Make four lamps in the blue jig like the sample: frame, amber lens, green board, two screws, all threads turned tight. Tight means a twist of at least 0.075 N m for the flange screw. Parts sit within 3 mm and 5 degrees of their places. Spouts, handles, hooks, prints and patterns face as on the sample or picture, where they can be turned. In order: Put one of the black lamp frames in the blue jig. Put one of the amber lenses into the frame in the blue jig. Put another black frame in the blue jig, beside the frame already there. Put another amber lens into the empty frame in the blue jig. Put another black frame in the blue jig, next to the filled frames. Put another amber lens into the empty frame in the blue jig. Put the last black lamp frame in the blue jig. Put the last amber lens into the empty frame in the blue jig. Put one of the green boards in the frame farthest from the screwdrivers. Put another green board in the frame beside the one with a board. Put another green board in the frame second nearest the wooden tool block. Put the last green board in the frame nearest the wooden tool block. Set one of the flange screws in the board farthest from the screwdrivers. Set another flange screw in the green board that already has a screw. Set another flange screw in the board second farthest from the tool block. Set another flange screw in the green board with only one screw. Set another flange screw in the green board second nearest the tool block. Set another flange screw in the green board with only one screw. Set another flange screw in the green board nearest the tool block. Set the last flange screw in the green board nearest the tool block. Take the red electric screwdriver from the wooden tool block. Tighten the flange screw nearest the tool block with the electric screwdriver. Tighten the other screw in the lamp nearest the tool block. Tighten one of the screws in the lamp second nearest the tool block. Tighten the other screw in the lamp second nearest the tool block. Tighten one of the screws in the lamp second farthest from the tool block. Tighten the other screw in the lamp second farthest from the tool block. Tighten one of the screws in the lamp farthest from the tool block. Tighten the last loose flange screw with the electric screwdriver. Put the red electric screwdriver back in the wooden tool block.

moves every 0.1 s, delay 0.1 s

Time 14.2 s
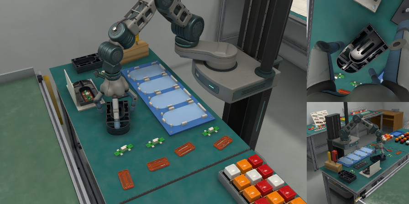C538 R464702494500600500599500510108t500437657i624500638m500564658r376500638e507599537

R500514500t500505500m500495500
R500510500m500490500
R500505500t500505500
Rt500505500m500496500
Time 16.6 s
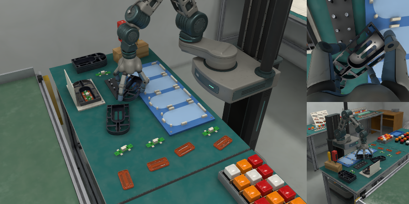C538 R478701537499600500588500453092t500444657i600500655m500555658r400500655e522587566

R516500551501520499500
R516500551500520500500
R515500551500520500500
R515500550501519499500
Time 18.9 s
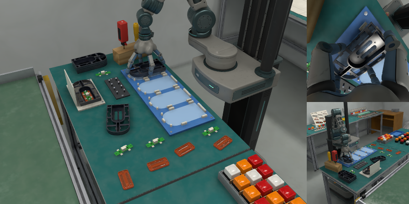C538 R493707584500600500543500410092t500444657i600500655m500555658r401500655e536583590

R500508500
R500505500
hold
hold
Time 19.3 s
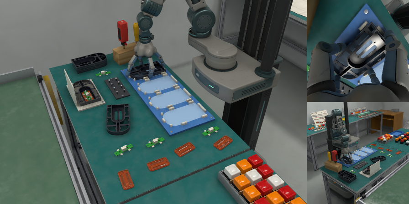C538 R493710584500600500542500409093t500444657i600500654m500556658r400500654e533584590

Rt500510499i498500501m500484498r502500501
R500500500t500503500i499500500m500495500r501500500
R500499500t500499500i499500500m500501500r501500500
Rt500497500i500500501m500503500r500500501
Rt500495500i500500501m500505500r500500501
hold
Rt500498500i501500499r499500499
Ri502500499r498500499
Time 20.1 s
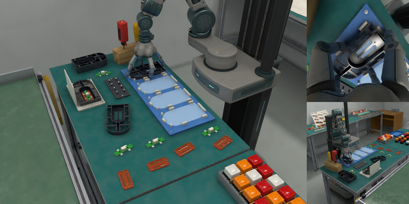C538 R493709584500600500542500409102t500439657i601500654m500560658r400500655e533584590

R500499500r501500500
R500495500i504500497r496500497
R500491500t500505501i521500484m500496500r477500484
R500487499i521500485
R500484497500501500500t500505500m500495499
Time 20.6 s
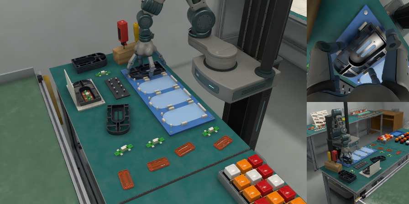C538 R493707584500600500542500409102t500440657i608500650m500561658r393500651e535584590

R499489489500506500500t500505500m500495500
R498496480500511500500t500505500m500495500
R497499467500518499500t500503500m500496500
R496500457500523499500t500509498i497500502m500485498r502500502
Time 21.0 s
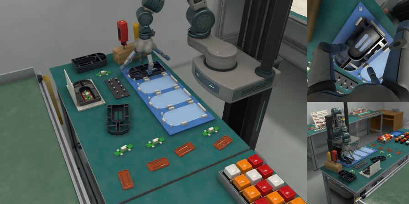C538 R492703579500600500534500406089t500446658i624500638m500555658r376500638e538582588

R496500450500527500500t500504499i499500500m500494499r501500500
R495500447500529500500t500499500i500500499m500501500
R495500446499530500500r499500499
R495500446499530500500i500500501
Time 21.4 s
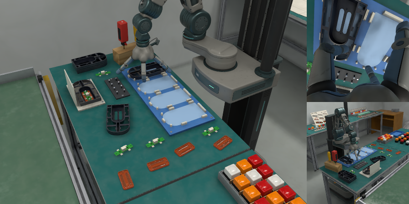C538 R490703559500600501496501400076t500451657i623500639m500547657r377500639e532582578

R495500446499530500500i499500502
R496500447500530500500i500500501
R495500447500530500500i501500499e488507470
R495500447499530500500
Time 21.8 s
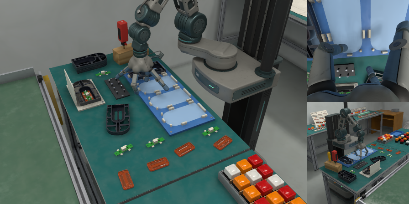C538 R488703536500600500453500412084t500448657i623500639m500551657r376500638e526583564

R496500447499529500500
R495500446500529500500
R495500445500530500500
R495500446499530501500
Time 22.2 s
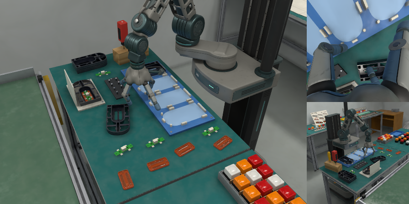C538 R486703513501600501420501440084t500448657i624500638m500551657r376500638e521587550

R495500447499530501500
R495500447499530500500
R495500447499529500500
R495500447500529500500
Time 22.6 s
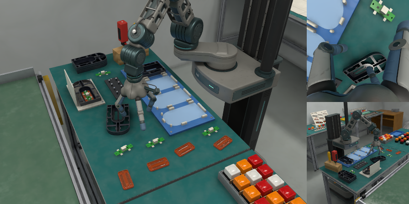C538 R483703490500600500402500481084t500448657i624500638m500551657r376500638e517591533

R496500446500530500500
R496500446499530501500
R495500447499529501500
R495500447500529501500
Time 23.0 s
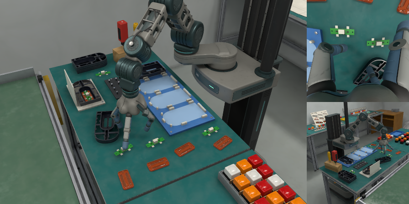C538 R481703467500600500403500525084t500448657i624500638m500551657r376500638e514597516

R495500446500530500500e497524461
R495500446499530501500e498527463
R495500447499529501500e500528461
R496500447499529501500
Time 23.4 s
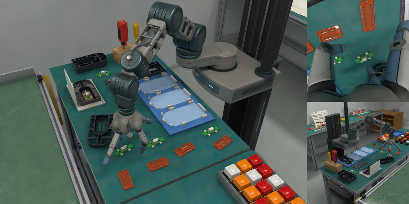C538 R479703444500600501423500564084t500448657i624500638m500551657r376500638e513607499

R496500450499527501500
R495500456499524501500
R496504467499518500500
R498508477499512500500
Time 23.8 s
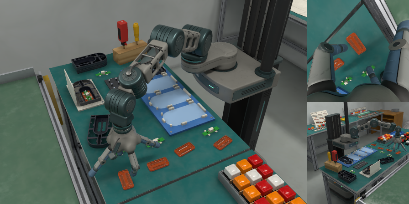C538 R477703423500600501455500589084t500448657i624500638m500551657r376500638e514621482

R498508488499506501500
R499506496
R499503499
R500501500500500500500
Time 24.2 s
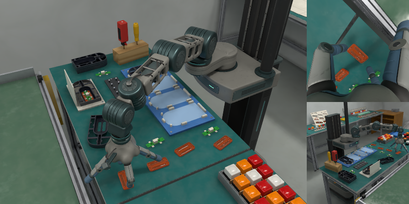C538 R476706417500600500465500594084t500448657i624500638m500551657r376500638e514629477

hold
hold
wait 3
R500501500
R500503500
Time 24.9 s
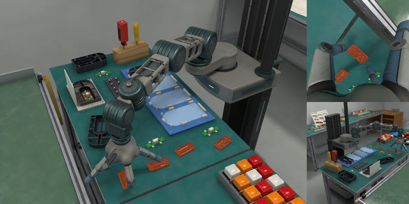C538 R476707417500600500465500594084t500448657i624500638m500551657r376500638e515629477

R500508500
R500512501
R500514501
R499513501t500505500m500495500
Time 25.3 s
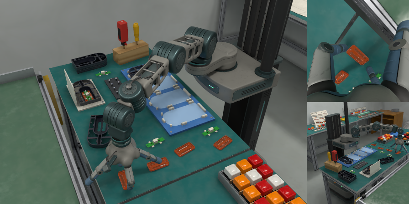C538 R476710417500600500465500594084t500448657i624500638m500551657r376500638e514631476

R499509500
R500505500t500505500
Rt500501500m500499500
Rt500503499i499500501m500495499r501500501
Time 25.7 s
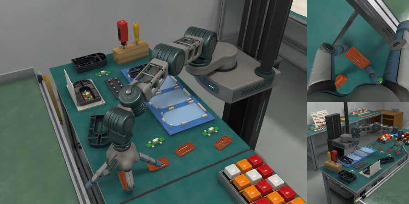C538 R476714417500600500465500594076t500453657i624500638m500548657r376500638e514633476

Ri496500503r503500503
Ri495500504r505500504
Rt500502500i495500505r505500504
Ri493500505r504500503
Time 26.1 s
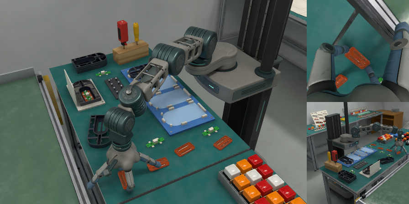C538 R476714417500600500465500594074t500454657i620500641m500547657r380500642e514632476

Ri493500505r506500505
Ri496500503r506500505
Ri497500503
R500501500r501500500
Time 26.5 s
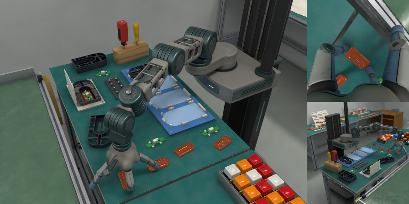C538 R476714417500600500465500594074t500453657i614500646m500547657r386500647e514632476

R500502500t500503500r497500498
Ri502500498r498500498
Ri504500497r501500501
Rr501500501
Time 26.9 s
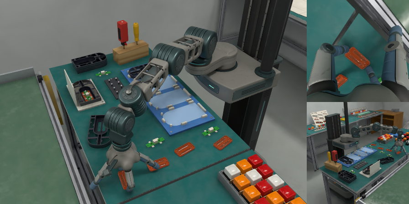C538 R476714417500600500465500594074t500454657i613500647m500547657r385500646e514632476

Rr502500501
R500501500r498500499
R500498500
R500493500m500495500r501500500
R500482503r499500499
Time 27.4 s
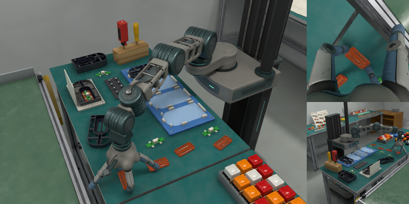C538 R476714417500600500465500594074t500454657i616500645m500547657r385500646e514632476

R501473508500498500500
R502471519500495500500r502500502
R504476530500492500500
R505485542500489500500r502500501e497461537
